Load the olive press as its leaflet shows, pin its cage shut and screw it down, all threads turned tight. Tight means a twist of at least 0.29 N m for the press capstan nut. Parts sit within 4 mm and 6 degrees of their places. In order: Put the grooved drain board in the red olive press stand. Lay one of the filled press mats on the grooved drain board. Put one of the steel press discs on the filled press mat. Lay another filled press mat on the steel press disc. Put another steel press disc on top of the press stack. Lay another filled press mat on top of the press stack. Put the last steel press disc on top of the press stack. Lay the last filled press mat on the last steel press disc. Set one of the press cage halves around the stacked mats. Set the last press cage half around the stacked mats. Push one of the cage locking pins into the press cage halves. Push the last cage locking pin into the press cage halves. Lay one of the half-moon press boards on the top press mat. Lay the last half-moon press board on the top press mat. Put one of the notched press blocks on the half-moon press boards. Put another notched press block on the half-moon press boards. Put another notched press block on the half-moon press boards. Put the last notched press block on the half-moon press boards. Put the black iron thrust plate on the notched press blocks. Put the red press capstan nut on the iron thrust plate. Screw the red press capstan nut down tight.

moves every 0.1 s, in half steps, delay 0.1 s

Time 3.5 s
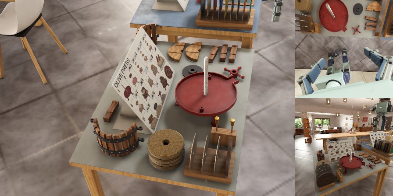C543 R594705564500600500495500600138e672624525

hold
R500506500
R500520500e500518500
R500536500e500536500
R500546500e500544500
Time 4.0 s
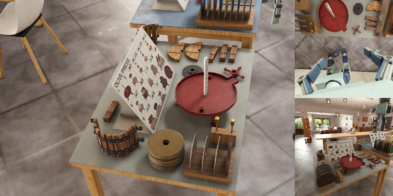C543 R594709564500600500495500600138e672628525

R500544500e500542500
R500538500e500542500
R500524500e502532499
R500508500
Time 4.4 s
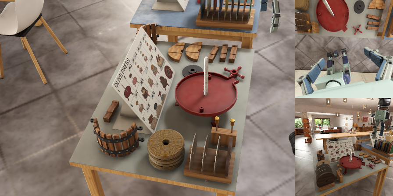C543 R594717564500600500495500600138e672637525

hold
hold
hold
hold
R490502480500492500500
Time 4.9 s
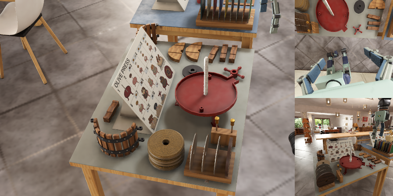C543 R594717564500600500495500600138e672637525

R478508457500484500460
R465522427500474500460
R455538409500466500460
R450548398500462500460
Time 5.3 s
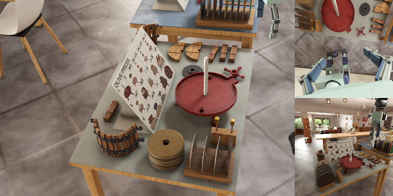C543 R588720553500600500481500598125e669637523

R449552396500460500460
R449552396500460500460
R449552396499460503460
R447554397499462503460
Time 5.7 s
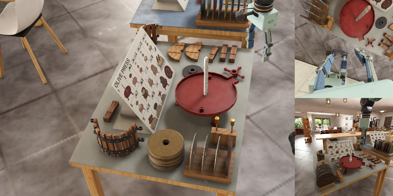C543 R579730533501600501456500590076e663639520

R450556398498462501500
R450556398498462501500
R450556398499462503500
R450558398501462502500
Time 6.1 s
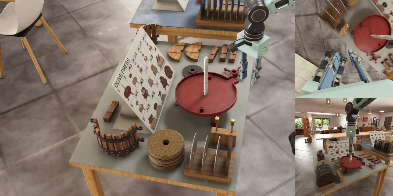C543 R567744508501600500430501571036e647645513

R448558401501462502500
R448560401499462503500
R451560402499462503500
R455560407499464503500
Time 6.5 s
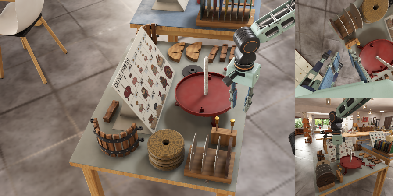C543 R556757486501600500412501548036e633654505

R457558415499468503500
R468548437499476503500
R480536462499484503500
R490516486
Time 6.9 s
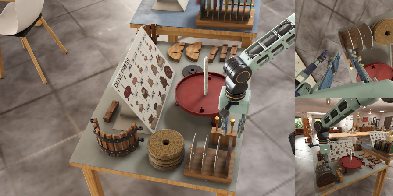C543 R549769470501600500404501528036e624664498

hold
hold
R501500502500500500500
hold
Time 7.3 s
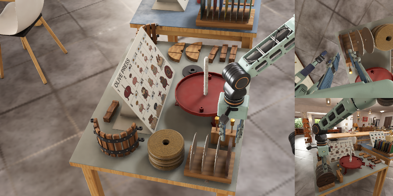C543 R548770469500600500404500526036e623664498

hold
hold
R502518499
R502536499
R502548499
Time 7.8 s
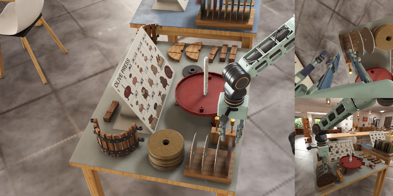C543 R548772469500600500404500526036e622666498

R500548500
R500542500
R500534500
R500518500
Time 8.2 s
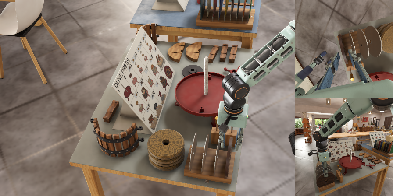C543 R548782469500600500404500526036e620669497

R500506500
hold
R500500500499500498464
hold
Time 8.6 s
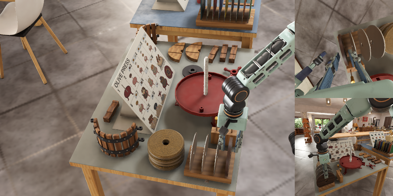C543 R548784469500600500404501526034e619669497

R500500500500500500500
hold
R500500500
hold
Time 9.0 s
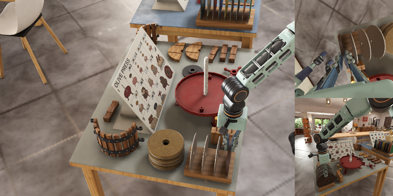C543 R548784469501600500404501526009e619669497

hold
hold
R500476500e511490496
R500450500
R503434503499502498500
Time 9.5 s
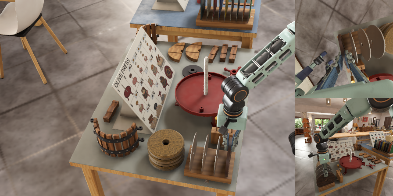C543 R548780469501600500404501526009e621667497

R507432510498508494500
R517430535493522485500
R530430562490538476500
R533432580484548469500
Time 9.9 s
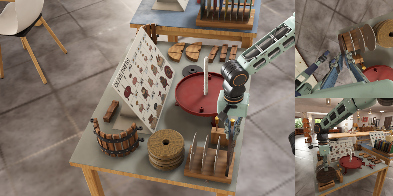C543 R551766474507600496408508537009e624662503

R533436586479552467500
R529444587475554466500
R525450587473554468500
R519454588470554472500
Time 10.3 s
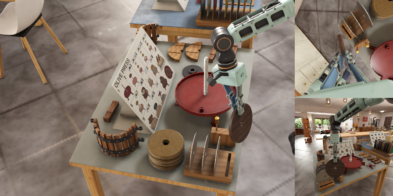C543 R557752492525593474433536565009e624660518

R515458588468554477500
R510462587466554479500
R508466586466554483500
R501472585463554488500
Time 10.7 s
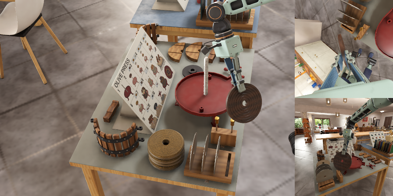C543 R560743511523578442471562573009e626660535

R497474587462554491500
R494480588461554495500
R491484586460552500500e521506561
R487488588461552504500
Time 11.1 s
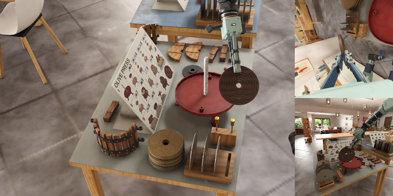C543 R559738530497557418502582557009e631660550

R481492588463554507500
R477496587464554511500
R473502588465554515500
R468510587468552518500
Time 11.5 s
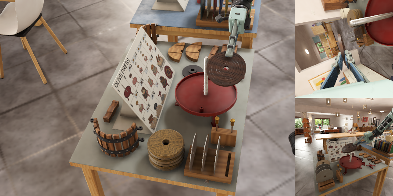C543 R554736549459530414513595527009e636663563

R468516581470548520500
R473520561480536517500
R481520539489524512500
R489512518495512506500
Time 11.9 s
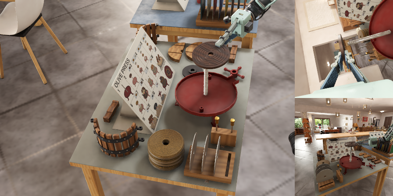C543 R548740565432508428506600506009e637670572

R497504503498504501500
hold
R502500499
hold
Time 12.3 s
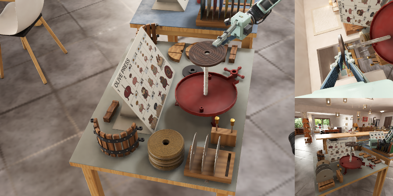C543 R547741566429506430505600504009e637670572

hold
hold
R496508499500498500500
R492518500502496499500
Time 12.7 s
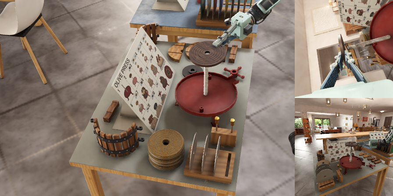C543 R547742566429507430505600504009e637671573

R494526500
R497526499
R500514500
R500504500
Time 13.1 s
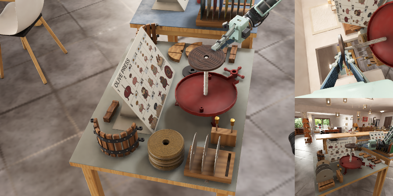C543 R546747566430507429505600505009e635674574

hold
hold
R500522500499500498500
R500546500501500497500
R500570500503500497500
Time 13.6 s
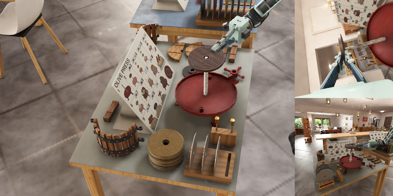C543 R546750566430508429507600505009e633677575

R500586500505500494500e473548513
R500594500506500494500
R500598500506500494500
R501596502506500494500
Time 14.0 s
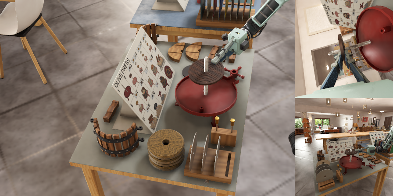C543 R546769566431514429510599509009e628688579

R500590500505502494500
R500568500505502496500
R500548500503500497500
R500530500
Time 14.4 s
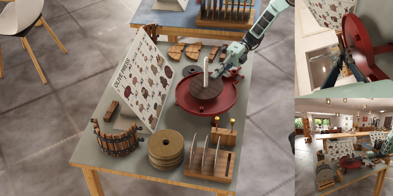C543 R546786566431518430513598512009e625698581

R501520502
R501508502
hold
hold
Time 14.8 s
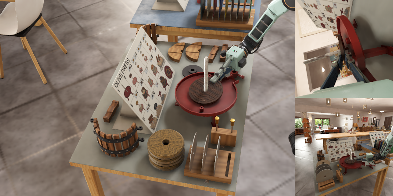C543 R546790566432518429514598512009e624701582

R500496500502500499510
R500494500500500500508
R500494500
hold
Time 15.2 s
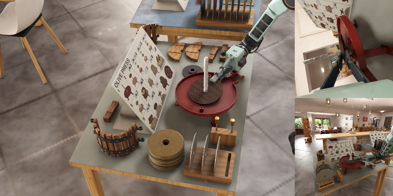C543 R546789566432519429514598513018e624700581

hold
hold
hold
R512496511
R524492524
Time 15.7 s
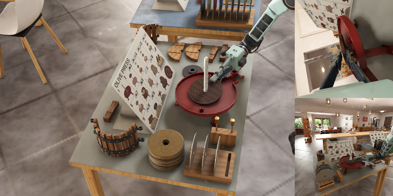C543 R547788566432519429514598513018e625700582

R533490532
R531488532
R524470524e510478499
R515448516
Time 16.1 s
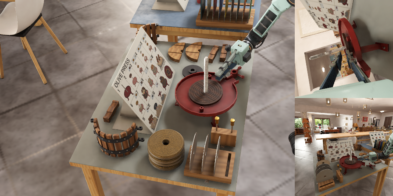C543 R553785573432519430514598513017e628697584

R509418508
R509396510
R509382510500500500500
R509380510
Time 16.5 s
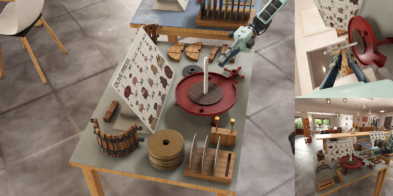C543 R555763575431519430514598513017e634681579

R509384510
R511394507
R508418506
R504446505
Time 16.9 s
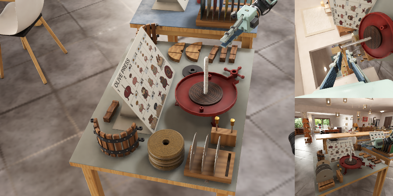C543 R557741577431519430514598513017e641667572

R501474502
R500492500
hold
hold
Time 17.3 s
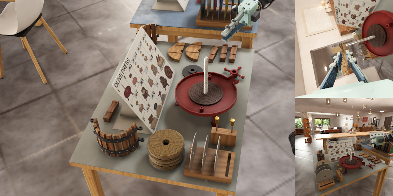C543 R557738577432519430514598513017e642666571

hold
B501500499
B508498491
B521494477
B536489461
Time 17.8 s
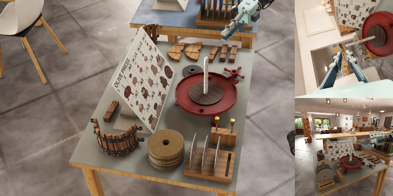C543 R557737580430519431514598512017e640666574

B547485449
B553482442
B554482441
B550483445
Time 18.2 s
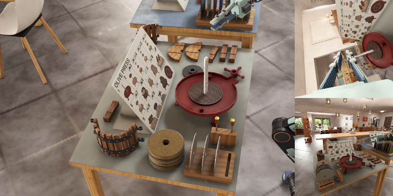C543 R546738607420519443516598510017e627666589

B542486454
B530490466
B515496482
hold
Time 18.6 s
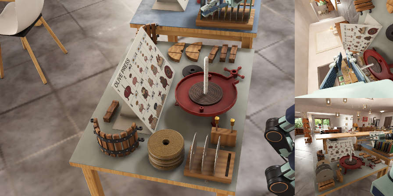C543 R542738630414519453517598508017e621666600

hold
hold
hold
hold
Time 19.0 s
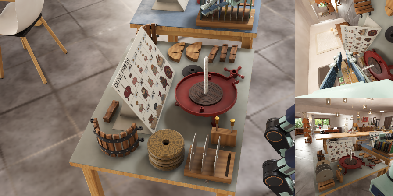C543 R542738630414519453517598508017e621666599

R492500478504490495500
R482502452509478489500
R469514419518462483500
R462526400524452481540
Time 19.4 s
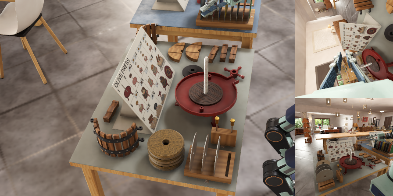C543 R539738623421526445521597515017e617664596

R457534389528446481540
R458536386531444481540
R459538387533446487540
R459540387533446492540
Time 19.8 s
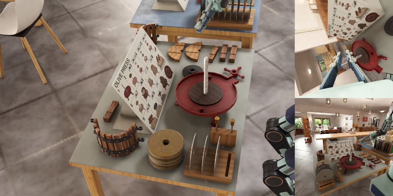C543 R531746598452549427521587544019e605664587

R459542387534446493540
R456542387535446498540
R456540390536446502540e445502431
R457540389536446507540e448502424
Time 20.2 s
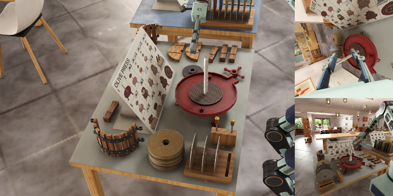C543 R522755574484568429500572569070e592665574

R458542390534446511540e455504427
R457542389532446515540e459508426
R454544391530446518532
R456544390529446521500
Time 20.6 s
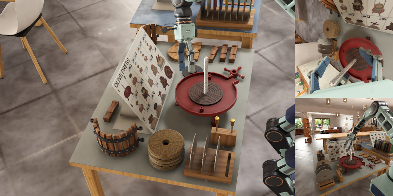C543 R512764549504584446463551577126e583667558

R454542391526448523500
R455544388523448526500
R456546390519448531500
R455546392515448533500
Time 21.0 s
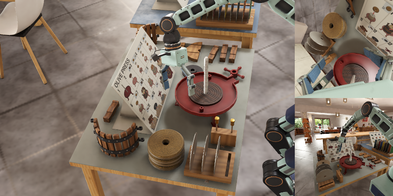C543 R503774525506593464427528562137e577670544

R456546394513450533500
R459548402510454529500
R471538430505466521500
R482528459501480516500
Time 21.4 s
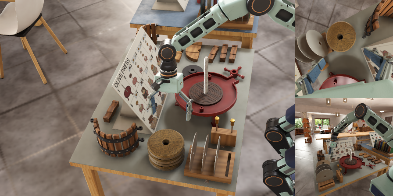C543 R494784503496596473405505532137e573675534

R491516484
R497504495499498503500
R498500501
hold
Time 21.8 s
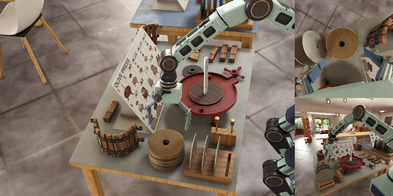C543 R492787500493596473403500526137e572676533

hold
hold
R500518500
R499536498
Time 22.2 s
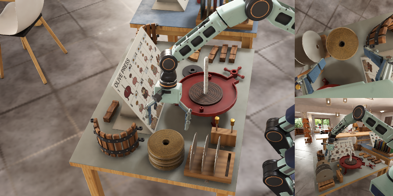C543 R492787500493596473403500526137e572677533

R501548497500502500500e487520492
R499548496
R500546493
R496540491
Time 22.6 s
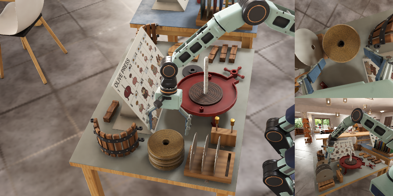C543 R493798499493596473404501527137e569682532

R496522488
R498510487
R499502491
hold
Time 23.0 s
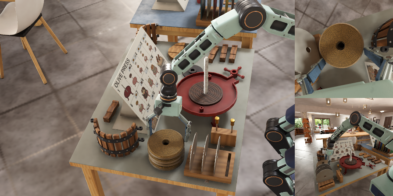C543 R492802497493596473404501527137e568684531

hold
R499500498500500500490
R499500498500500500490
R500500500500500500490
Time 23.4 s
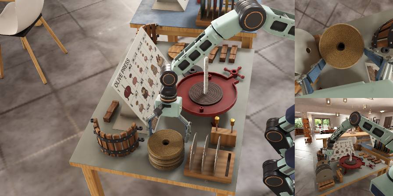C543 R492802497493596473404501527136e568684531

R500502500500500500490
R499502498500500500490
R499502498500500500490
R499502498500500500490
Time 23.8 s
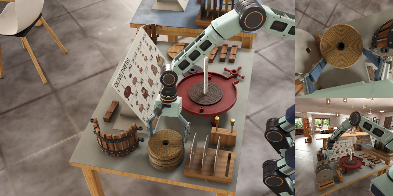C543 R492802497493596473404501527131e568684531

R500504500500500500490
hold
R500500500
R500490500
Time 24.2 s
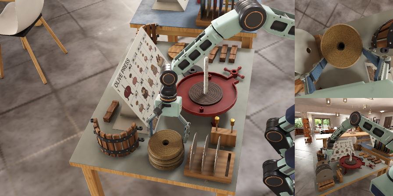C543 R492801497493596473404501527129e568684531

R500478500
R499470498
R500472500
R498480501
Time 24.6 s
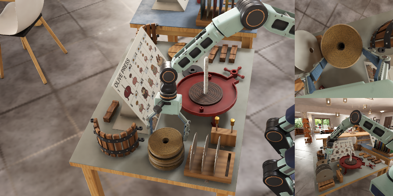C543 R492797497493596473404501527129e569682530

hold
R500496500
hold
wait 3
R502498499498500501500
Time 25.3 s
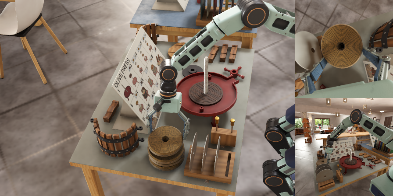C543 R492796497493596473404501527129e569681531

hold
hold
hold
R503476505
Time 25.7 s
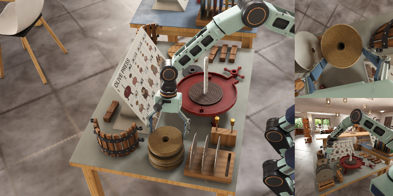C543 R492796496493596473404500527129e570681531

R509450513
R520420530
R532404546
R541396559499500498500
